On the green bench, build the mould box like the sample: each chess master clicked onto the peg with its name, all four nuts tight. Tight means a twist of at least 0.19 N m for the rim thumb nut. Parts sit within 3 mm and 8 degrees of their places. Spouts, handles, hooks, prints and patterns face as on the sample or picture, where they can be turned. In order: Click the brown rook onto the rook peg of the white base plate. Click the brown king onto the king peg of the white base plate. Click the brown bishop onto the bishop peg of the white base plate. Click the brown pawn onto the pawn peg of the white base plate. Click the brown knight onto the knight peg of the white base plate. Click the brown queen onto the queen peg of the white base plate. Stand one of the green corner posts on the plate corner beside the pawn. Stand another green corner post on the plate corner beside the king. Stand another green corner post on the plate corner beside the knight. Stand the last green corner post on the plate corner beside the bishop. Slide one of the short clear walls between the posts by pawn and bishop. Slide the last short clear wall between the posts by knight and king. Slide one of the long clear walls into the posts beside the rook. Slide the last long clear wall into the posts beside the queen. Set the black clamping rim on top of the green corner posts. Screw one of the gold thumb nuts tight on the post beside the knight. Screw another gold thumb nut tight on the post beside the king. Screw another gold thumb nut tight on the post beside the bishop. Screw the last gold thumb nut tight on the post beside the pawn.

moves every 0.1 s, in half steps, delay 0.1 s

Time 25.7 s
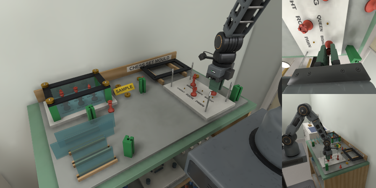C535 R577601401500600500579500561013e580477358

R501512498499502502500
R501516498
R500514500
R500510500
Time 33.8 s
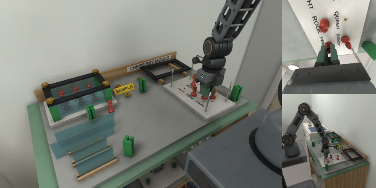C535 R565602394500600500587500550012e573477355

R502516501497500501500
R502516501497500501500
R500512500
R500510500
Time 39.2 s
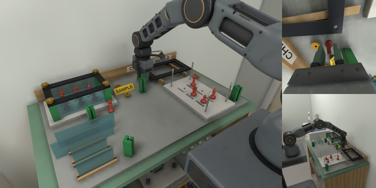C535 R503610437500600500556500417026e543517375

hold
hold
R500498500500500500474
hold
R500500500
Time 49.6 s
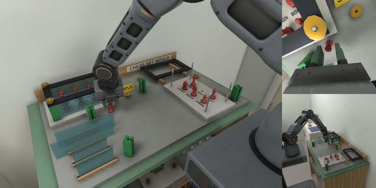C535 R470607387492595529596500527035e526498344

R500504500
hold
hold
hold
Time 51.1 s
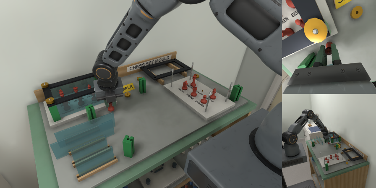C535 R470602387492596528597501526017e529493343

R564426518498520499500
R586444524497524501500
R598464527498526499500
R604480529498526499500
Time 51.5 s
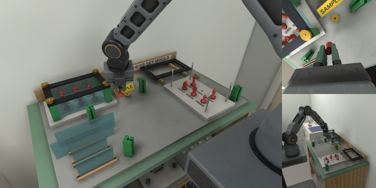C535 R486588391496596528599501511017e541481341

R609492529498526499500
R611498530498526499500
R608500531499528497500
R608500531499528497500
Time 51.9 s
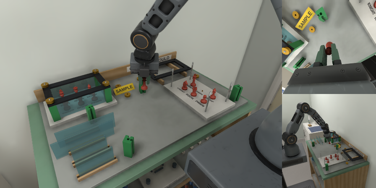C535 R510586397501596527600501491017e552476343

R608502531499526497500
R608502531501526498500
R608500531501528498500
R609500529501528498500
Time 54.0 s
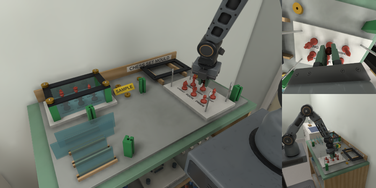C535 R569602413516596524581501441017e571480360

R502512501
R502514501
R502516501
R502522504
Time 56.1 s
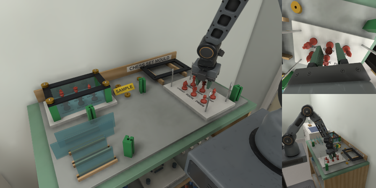C535 R569603413516596524580502440042e571480360

R500496500
R500476500
R496456495
R476448474497496501500
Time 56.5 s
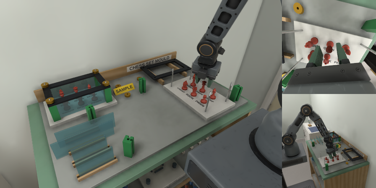C535 R569598413516596524580502440042e572478356

R452450452493494503500
R436466435492492502500
R427486425492492502500
R422498421491492504500
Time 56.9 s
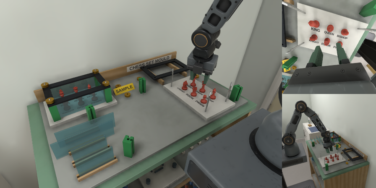C535 R556590400513597521583500445042e568471345

R422502421491492504500
R422502421491492504500
R423502420491490504500
R423502420491490504500
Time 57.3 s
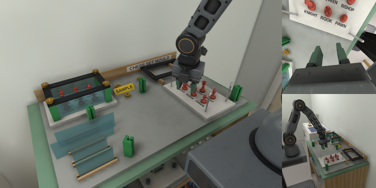C535 R538590383510598515587499451042e563470338

R423502420491492504500
R422502421491492504500
R420502420490490505500
R420500420490492505500
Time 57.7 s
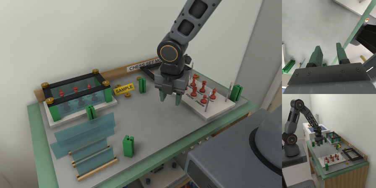C535 R521590366507599510590498457042e556470332

R422500421492492505500
R422502421492492505500
R422502421492492505500
R423500422490490505500
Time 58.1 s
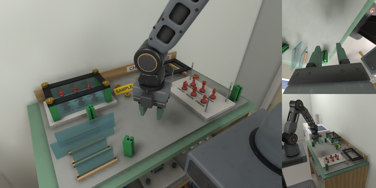C535 R504590349503600505593499462042e549472326

R427500427491490506500
R441500440493494503500
R457502455496496502500
R476502478
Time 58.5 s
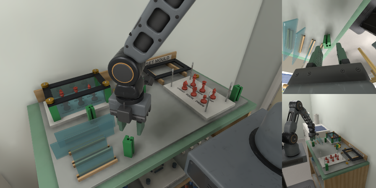C535 R491590336501600501595500467042e543474322

hold
R500500500497500501500
hold
hold
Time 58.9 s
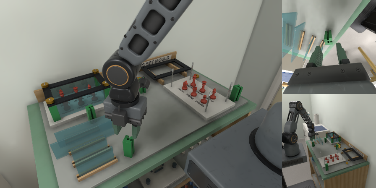C535 R490590335500600499595500468042e543474322

R500528504
R499554506502502501500
R497554505
R499538502
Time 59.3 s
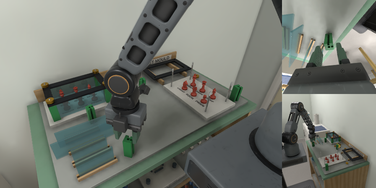C535 R490599336500600500594500467042e537478323

R500530500
R500526500
R500516500
hold
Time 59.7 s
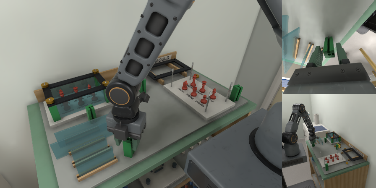C535 R490604336500600500594500467042e534481324

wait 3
R500500500500500500460
hold
R501500498
hold
hold
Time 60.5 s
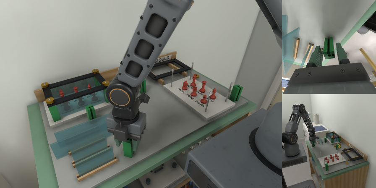C535 R490604336499600500594501467036e534481324

hold
hold
hold
R502496501
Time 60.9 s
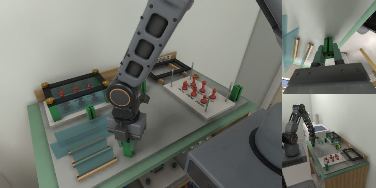C535 R490604336499600500594501467025e534481324

R502478501500498500500
R505456503500496500500
R517434510500490500500
R532422520498484499500
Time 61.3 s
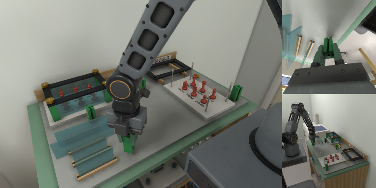C535 R492595337499600500596501471025e541476323

R549424530499480497500
R566436538501476498500
R576450544500474500500
R580460549500474500500
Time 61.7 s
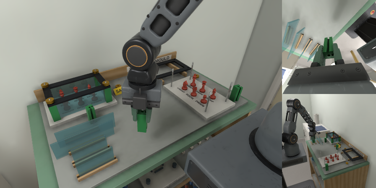C535 R505581344499600499599501487025e558467322

R582468550501472498500
R584474551501472498500
R587480553501472498500
R589484554503470499500
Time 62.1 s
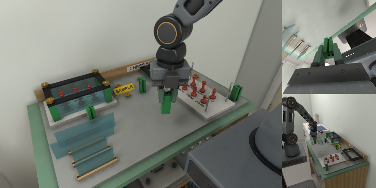C535 R523574355499600499600501508025e572464320

R587488553503470499500
R587490553501470498500
R589492554501470498500
R589494554501472498500
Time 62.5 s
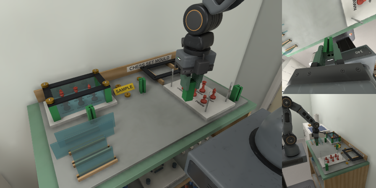C535 R542572367499600499595501531025e579463317

R584496551502474497500
R576498549502474497500
R564500541501478498500
R549500530501484498500
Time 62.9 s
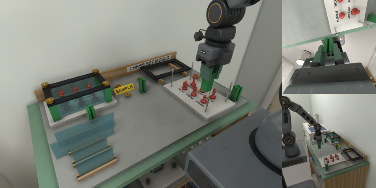C535 R559571376499600499588501548025e581463318

R527500517
hold
hold
hold
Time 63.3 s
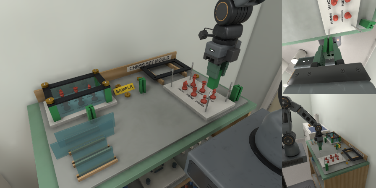C535 R562571378500600500586500551025e581463319

hold
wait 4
R499512502
R500522500
R500522500
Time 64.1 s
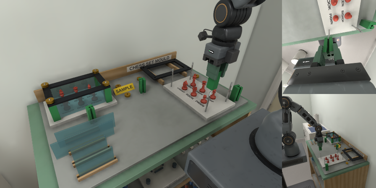C535 R562574379500600500586500551025e580463321

R500518500
R500520500
R500522500
R499522502
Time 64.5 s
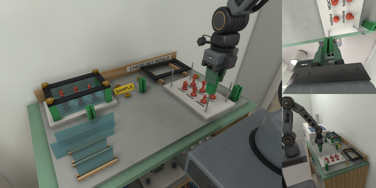C535 R562578378500600500586500551025e579464325

R498518503
R500512500
R500504496
R502502497
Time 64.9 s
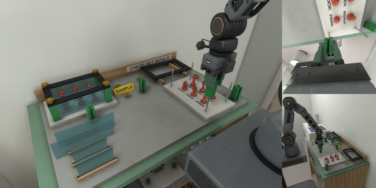C535 R562581379500600500586500551025e578464327

R504502498
R501502503
hold
R499502502
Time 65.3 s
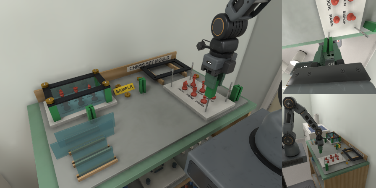C535 R562581379500600500586500551025e578464328

R498506499
hold
R500502500
hold
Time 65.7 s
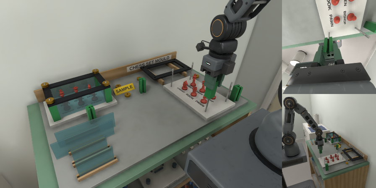C535 R562582379500600500586500551025e578465329

hold
R500518500
R500538500
R500554500
R500562500
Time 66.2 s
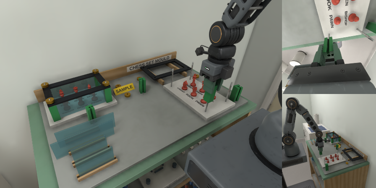C535 R562589378500600500586500551025e576467336

R500556500
R499542502
R500528500
R500518500
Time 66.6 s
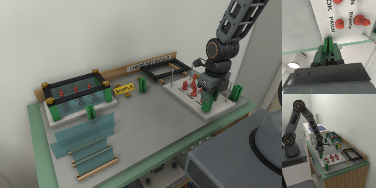C535 R562599378500600500586500551025e572471346

R500508500
hold
hold
R500504500500500500517
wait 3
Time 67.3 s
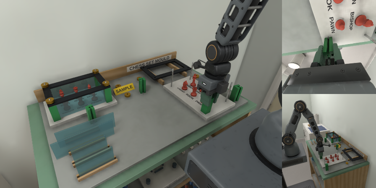C535 R562600378500600500586500551025e572472347

hold
hold
R500486500
R500466500
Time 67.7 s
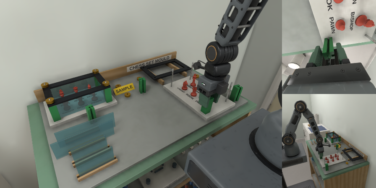C535 R562600378500600500586500551042e572471346

R496444502
R486428508500502500500
R465436523500504500500
R437466541500508500500
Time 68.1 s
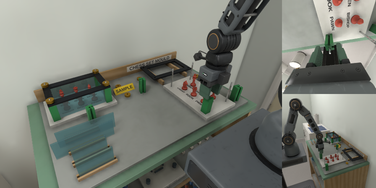C535 R560587380500600500587500550042e575466335

R417490555499510502500
R413498557499510502500
R414500555500510500500
R413500557500510500500
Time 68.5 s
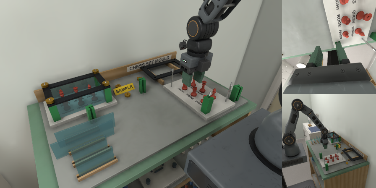C535 R543585392500600500590500543042e567471343

R412500559499512502500
R413500557499512502500
R414500555500510500500
R414502555502510501500
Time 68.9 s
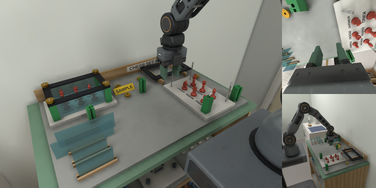C535 R524585404500600499593500536042e557479352

R416506556502510501500
R419512556500510500500
R432520545499508502500
R454528528501506503500
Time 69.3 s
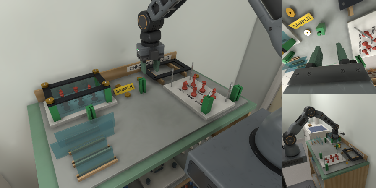C535 R506587417501600499596500528042e547491360

R479524515
R493512507
R499502502
hold
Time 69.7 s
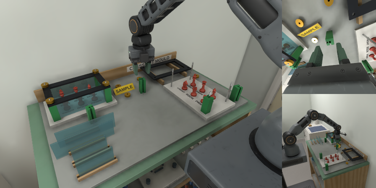C535 R501591420500600500596500527042e545495362

hold
hold
R503526502
R506552501
R503552502
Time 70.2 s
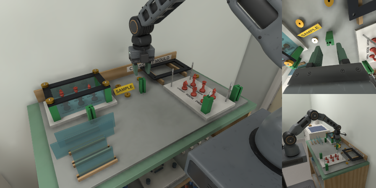C535 R502594420500600500596500527042e544497364

R502536501
R500530500
R500528500
R500516500
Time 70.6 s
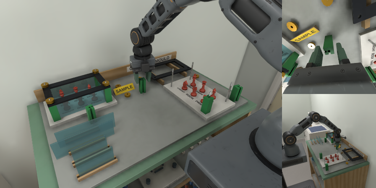C535 R502603420500600500596500527042e542501366

hold
hold
hold
R500500500500498500460
R500500500500498500460
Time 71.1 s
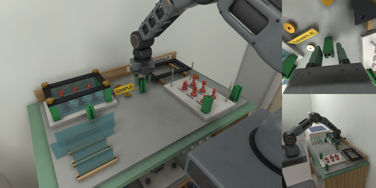C535 R502604420500600500596500527042e542501366

R500500500500500500460
hold
R500500500500500500464
hold
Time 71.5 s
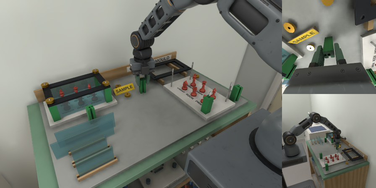C535 R502604420500600500596500527026e542501366

hold
hold
R500496500
R500478500
R504454500500498500500
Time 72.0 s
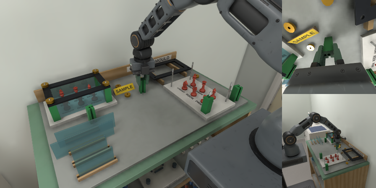C535 R502603420500600500596500527025e543500365

R516430505500496500500
R531416510500494500500
R551418517500492500500
R568428523499490497500
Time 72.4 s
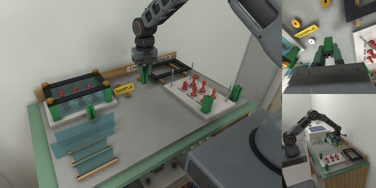C535 R507588421499600500595501531025e549491362

R582442527499490497500
R588454528500490500500
R592466530500490500500
R595474532500490500500
